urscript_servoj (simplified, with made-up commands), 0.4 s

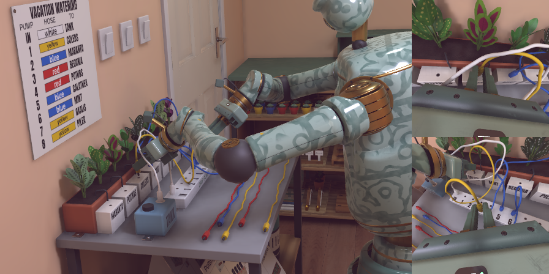R joints 84 29 -72 124 63 -90 -98, 549 3 141, 65 44 -62, 56 -83 0, 12. L joints 88 35 -77 96 54 -72 -102, 708 131 97, 77 -16 -62, -20 -98 1, 12. Torso joints 194. Base. Camera 106 1557 632, 26 -92 -29, -96 -26 -6
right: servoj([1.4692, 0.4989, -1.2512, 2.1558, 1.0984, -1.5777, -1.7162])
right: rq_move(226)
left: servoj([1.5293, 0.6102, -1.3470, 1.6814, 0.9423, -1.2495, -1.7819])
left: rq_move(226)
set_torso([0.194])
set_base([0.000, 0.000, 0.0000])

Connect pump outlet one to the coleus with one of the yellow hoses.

right: rq_move(255)
left: servoj([1.5160, 0.6091, -1.3512, 1.6749, 0.9225, -1.2340, -1.7818])
left: rq_move(255)
set_base([0.000, 0.000, 0.0001])
